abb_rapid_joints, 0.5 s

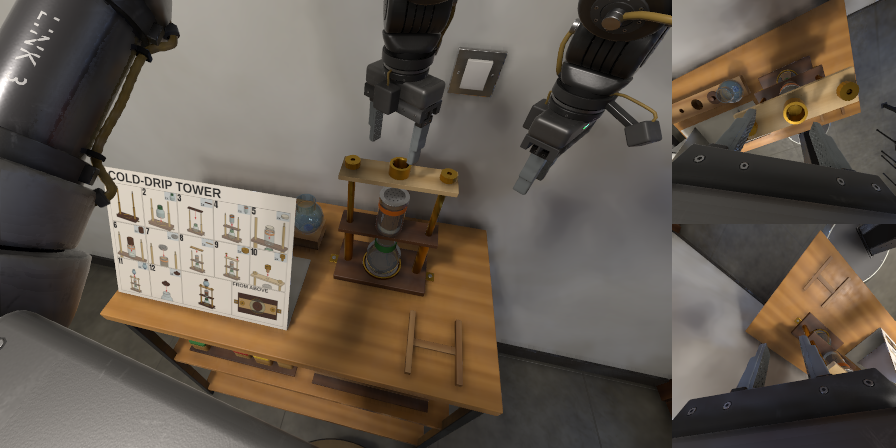R joints 120 6 -122 75 -71 36 95, 600 -124 348, 0 0 -100, -87 49 0, 42. L joints 123 5 -121 78 -70 38 -47, 584 100 367, 0 0 -100, -46 -89 0, 76. Torso joints 780. Base. Head 21 49. Camera 122 27 692, 61 24 -76, 36 -93 0
T_ROB_R: MoveAbsJ [120.2,6.5,-121.7,74.8,-71.2,36.0,94.9], vmax, fine, tool0;
T_ROB_R: g_MoveTo 42.3;
T_ROB_L: MoveAbsJ [123.2,5.2,-121.1,78.1,-69.7,37.8,-46.9], vmax, fine, tool0;
T_ROB_L: g_MoveTo 75.5;
Set_torso [779.6];
Set_base [0.0,0.0,0.0];
Set_head [21.1,49.4];

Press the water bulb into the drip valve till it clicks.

T_ROB_R: MoveAbsJ [120.1,6.6,-121.6,75.0,-71.1,35.8,95.1], vmax, fine, tool0;
T_ROB_L: MoveAbsJ [125.5,15.8,-129.3,80.0,-68.4,38.0,-62.7], vmax, fine, tool0;
Set_torso [780.7];
